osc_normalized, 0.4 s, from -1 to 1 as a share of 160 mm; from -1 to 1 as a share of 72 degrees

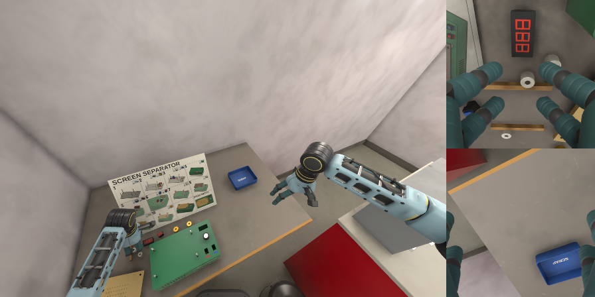R 418 -258 267, 0 0 -100, 0 100 0, 112, tips 19 -66 131, 19 66 131, -19 66 131, -19 -66 131. L 325 373 57, -5 16 -99, -91 -41 -2, 30, tips 19 23 131, 19 -23 131, -19 -23 131, -19 23 131. Base. Head 0 43. Camera 136 0 785, 73 0 -68, 0 -100 0

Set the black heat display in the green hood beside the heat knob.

[0.000, 0.000, 0.000, 0.000, 0.000, 0.000, -1.00, 0.000, 0.000, 0.000, 0.000, 0.000, 0.000, 0.000, 0.000, 0.000, 0.000, 0.000, 0.000, -0.001, -0.007, -0.035, 0.000, 0.000, 0.000, 0.45, 0.000, 0.000, 0.000, 0.000, 0.000, 0.000, 0.000, 0.000, 0.000, 0.000, 0.000, 0.000, 0.000, 0.000, 0.000, 0.000, 0.000]
